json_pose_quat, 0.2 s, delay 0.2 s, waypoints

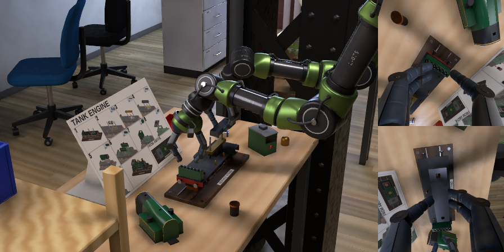R 595 -9 1023, 0 0 -100, -100 1 0, 22, tips 0 -20 144, 12 19 146, -12 19 147. L 613 188 993, 0 1 -100, 86 52 0, 34, tips 0 26 146, 12 -25 147, -12 -25 147. Base. Camera -81 1423 1756, 44 -79 -42, -88 -48 -2
{"right": {"position": [0.595, -0.009, 1.023], "rotation": [0.000, 0.704, -0.711, 0.000], "gripper": 0.022, "thumb": [0.000, -0.020, 0.144], "index": [0.012, 0.019, 0.146], "middle": [-0.012, 0.019, 0.147]}, "left": {"position": [0.613, 0.188, 0.993], "rotation": [0.003, -0.491, -0.871, -0.003], "gripper": 0.034, "thumb": [0.000, 0.026, 0.146], "index": [0.012, -0.025, 0.147], "middle": [-0.012, -0.025, 0.147]}, "base": [0.000, 0.000, 0.000]}

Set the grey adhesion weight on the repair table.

{"right": {"position": [0.542, -0.028, 1.004], "rotation": [0.000, 0.708, -0.706, 0.000], "gripper": 0.007, "thumb": [0.000, 0.001, 0.135], "index": [0.012, 0.001, 0.139], "middle": [-0.012, 0.001, 0.140]}, "left": {"position": [0.608, 0.120, 1.006], "rotation": [-0.002, -0.574, -0.819, 0.000]}, "base": [0.000, 0.000, 0.001]}
